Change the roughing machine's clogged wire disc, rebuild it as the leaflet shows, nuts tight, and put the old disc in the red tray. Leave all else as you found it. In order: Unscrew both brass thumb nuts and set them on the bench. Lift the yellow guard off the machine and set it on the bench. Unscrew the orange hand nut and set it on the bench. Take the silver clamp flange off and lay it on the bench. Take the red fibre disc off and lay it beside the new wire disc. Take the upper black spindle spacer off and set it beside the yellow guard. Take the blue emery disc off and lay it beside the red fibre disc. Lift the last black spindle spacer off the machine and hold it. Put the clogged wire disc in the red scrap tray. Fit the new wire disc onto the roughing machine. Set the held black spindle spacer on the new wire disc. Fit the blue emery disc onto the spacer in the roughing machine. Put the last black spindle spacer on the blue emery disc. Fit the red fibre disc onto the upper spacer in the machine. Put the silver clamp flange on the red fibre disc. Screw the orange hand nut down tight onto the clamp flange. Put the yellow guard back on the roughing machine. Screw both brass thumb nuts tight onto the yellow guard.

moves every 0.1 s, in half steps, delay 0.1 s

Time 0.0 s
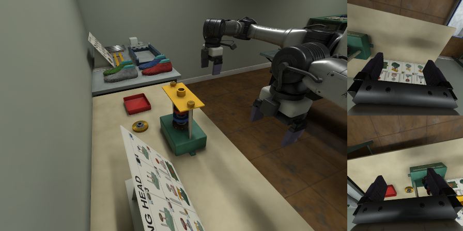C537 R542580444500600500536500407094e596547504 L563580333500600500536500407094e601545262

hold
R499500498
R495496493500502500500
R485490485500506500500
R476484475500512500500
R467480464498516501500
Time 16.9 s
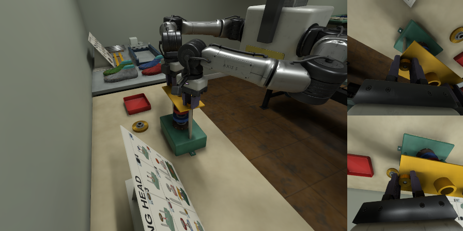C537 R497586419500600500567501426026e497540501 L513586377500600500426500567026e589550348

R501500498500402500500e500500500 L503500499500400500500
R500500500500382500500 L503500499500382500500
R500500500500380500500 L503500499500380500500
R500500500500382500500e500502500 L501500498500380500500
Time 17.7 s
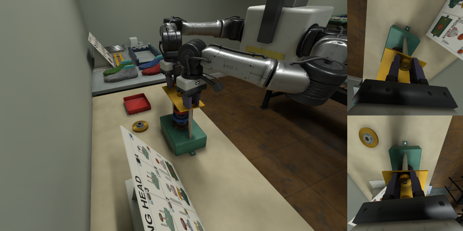C537 R497586419500600500580500560026e497542501 L513586377500600500426500433026e589551348

R500500500500382500500e500502500 L501500498500380500500e500504500
R500500500500382500500 L501500498500380500500
R498500499500380500500 L501500498500380500500e504500498
R498500499500380500500 L501500498500382500500
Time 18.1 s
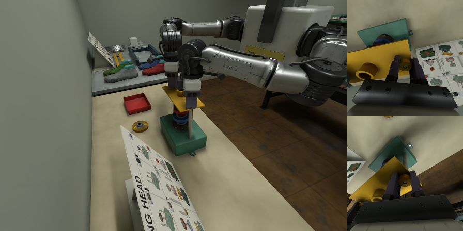C537 R497586419500600500503500600026e497543501 L513586377500600500507500400026e589552348

R498500499500382500500e500500500 L501500498500382500500
R499500497500382500500 L501500498500380500500
R499500497500390500510 L501500498500388500510
R499500497500430500500 L501500498500430500500
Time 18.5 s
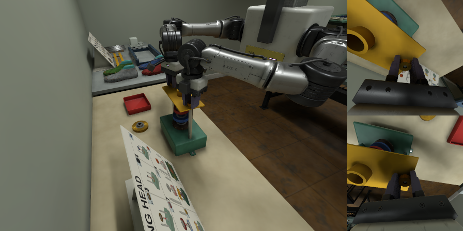C537 R497586419500600500418500557026e497544501 L513586377500600500588500452026e588553348

R499500497500474500500 L501500498500476500500
hold
hold
hold
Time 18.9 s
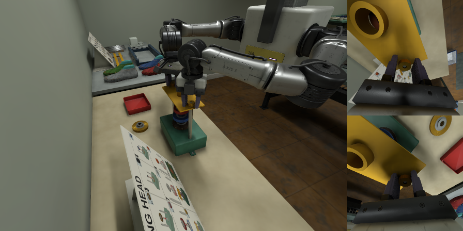C537 R497586419500600500408500538034e497544501 L513586377500600500596500471036e589553348

R502500501500510500500 L500500500500508500500
R502500501500550500500e500492500 L500500500500550500500e501492498
R500500500500594500500 L500500500500594500500
R498498499500614500500 L500498500500614500500
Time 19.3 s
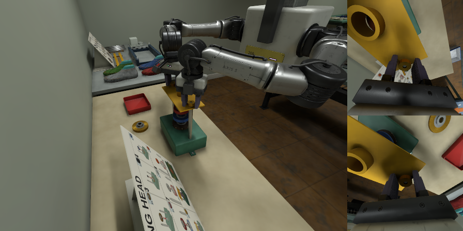C537 R497586419500600500415500552036e497544501 L513586377500600500590500456036e589553348

R500500500500620500500e500496500 L500500500500618500500
R500500500500620500500 L500500500500620500500
R500500500500618500500 L500500500500620500500
R500500500500618500500e500494500 L500502500500618500500e502492497
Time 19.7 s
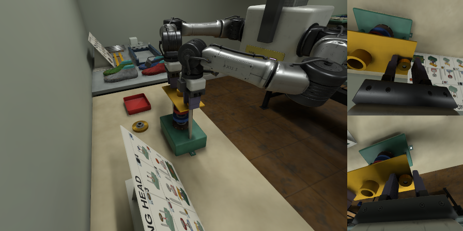C537 R497586419500600500497500600036e497543501 L513586377500600500513500401036e589552348

R500500500500620500500 L500500500500618500500
R500498500500620500500 L500498500500620500500
R500500500501618498500e501490498 L499498502500620500500
R500500500501618498500 L500500500500618500500
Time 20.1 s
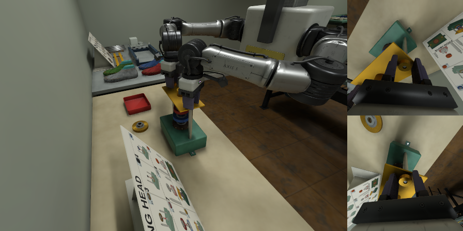C537 R497586419500600500576500565036e497542501 L513586377500600500431500428036e589551348

R500500500500620500500 L500500500500618500500
R500500500500620500500 L500500500500620500500e504492498
R500500500500618500500 L500500500500620500500
R500500500500618500500e501490503 L500500500500618500500
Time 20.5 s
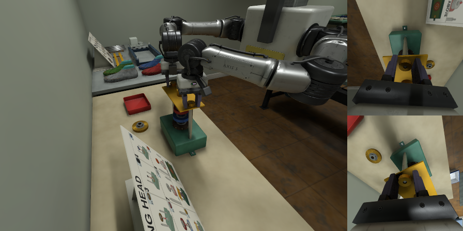C537 R497586419500600500598500481036e497541501 L513586377500600500400500509036e589550348

R500500500500610500464 L500502500500610500464
R500500500500570500500 L500500500500570500500
R500500500 L500500500
R500500500500504500500
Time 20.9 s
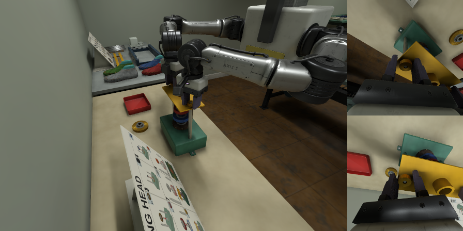C537 R497586419500600500568500427036e497540501 L513586377500600500425500566036e589550348

hold
hold
hold
hold
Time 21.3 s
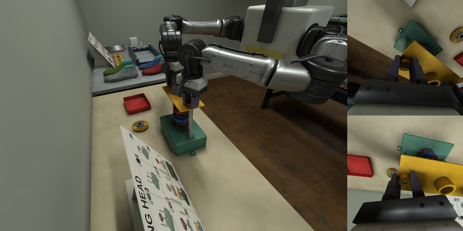C537 R497586419500600500567500426026e497540501 L513586377500600500426500567025e589550348

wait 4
R503500499
hold
R504500498
hold
hold
R504500498500450500500 L501500498500452500500
R504500498500400500500 L501500498500402500500e504498498
R504500498500382500500e500502500 L501500498500382500500
R501500498500380500500 L501500498500380500500
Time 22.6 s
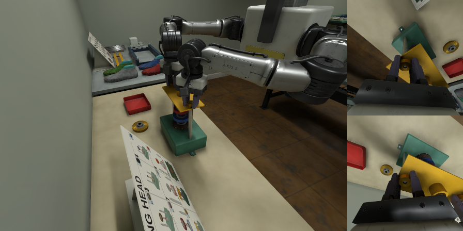C537 R497586419500600500593500464026e497541501 L513586377500600500403500526025e589550348

R501500498500380500500 L501500498500382500500
R501500498500380500500e500502500 L501500498500382500500
R501500498500380500500 L501500498500382500500
R501500498500380500500 L501500498500380500500
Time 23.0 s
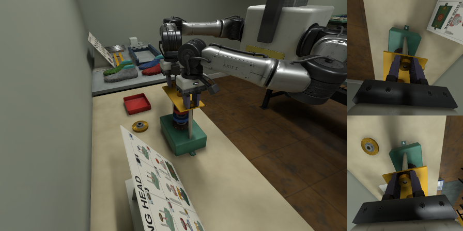C537 R497586419500600500591500541026e497542501 L513586377500600500413500450025e589550348

R501500498500382500500e501502498 L501500498500380500500e502500501
R501500498500382500500 L501500498500382500500
R499500497500382500500 L501500498500382500500
R499500497500380500500e500502496 L501500498500380500500
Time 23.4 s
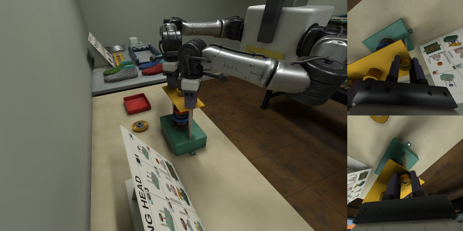C537 R497586419500600500514500599026e497543501 L513586377500600500496500400025e589552348

R499500497500380500500 L501500498500380500500e500502500
R499500497500380500500 L501500498500382500500
R500500496500382500500 L501500498501382498500
R500500496500390500510 L501500498501388498511e503502499
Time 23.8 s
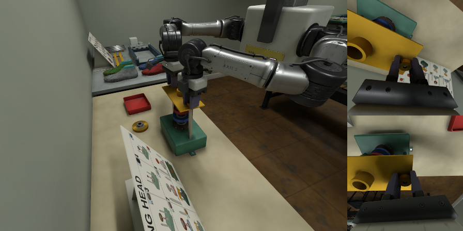C537 R497586419500600500440500580026e497543501 L513586377500600500567500426025e589552348

R500500496500430500500 L501500498500430500500
L501500498500476500500
R500500496500496500500 L501500498500496500500
hold
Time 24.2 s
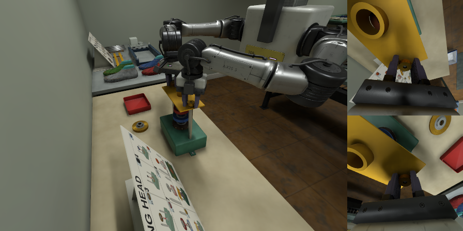C537 R497586419500600500408500539027e497544501 L513586377500600500596500471036e589553348

hold
R501500503500510500500 L499500502500510500500
R500500500500550500500 L500500500500550500500
R500500500500594500500e500494500 L500500500500594500500
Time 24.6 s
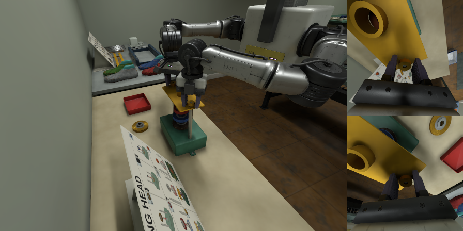C537 R497586419500600500411500545036e497544500 L513586377500600500593500464036e589553348

R500500500500614500500 L500500500500614500500
R500500500500618500500e501490503 L500500500500618500500
R500500500500620500500 L500500500500620500500e501492498
R500498500500620500500 L500498500500620500500
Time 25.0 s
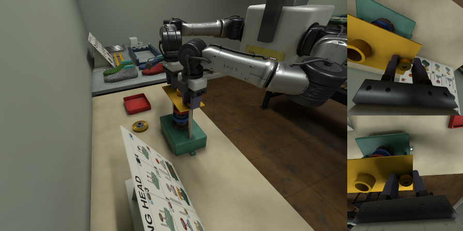C537 R497586419500600500475500597036e497542500 L513586377500600500535500406036e589552348

R500500500500618500500 L500498500500618500500
R500502500500618500500 L500502500500618500500
R500500500500618500500e500494496 L500500500500618500500
R500500500500618500500 L500500500500618500500
